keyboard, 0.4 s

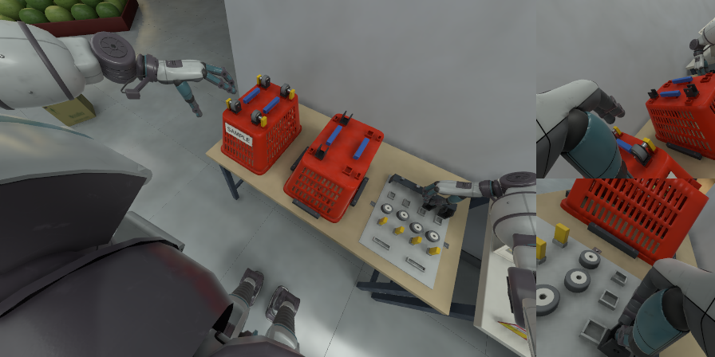R 729 753 306, -2 100 -3, -81 0 58, 0, tips 21 46 152, 25 66 153, 5 64 153. L -179 392 517, 40 91 14, -85 42 -32, 119, tips 21 14 152, 30 -130 154, 6 -130 154. Base. Camera 809, 0 87 49, 100 0 0

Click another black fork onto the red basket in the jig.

R> a4 r44 w5
